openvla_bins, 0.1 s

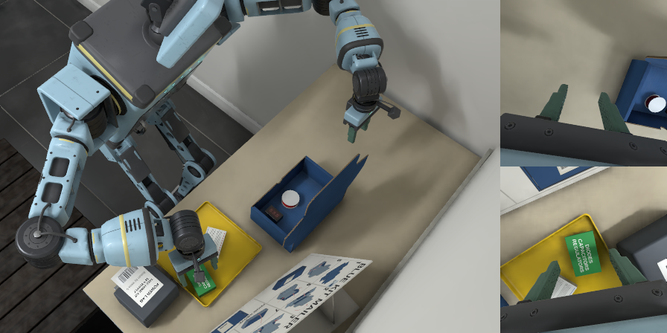R -133 278 1308, 6 64 77, -86 43 -29, 79. L 311 -99 1450, 4 56 83, -68 62 -39, 50. Base. Camera 1330, 3 -52 -86

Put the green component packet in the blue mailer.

128 132 135 128 128 128 184 128 128 128 128 128 128 117 128 128 128
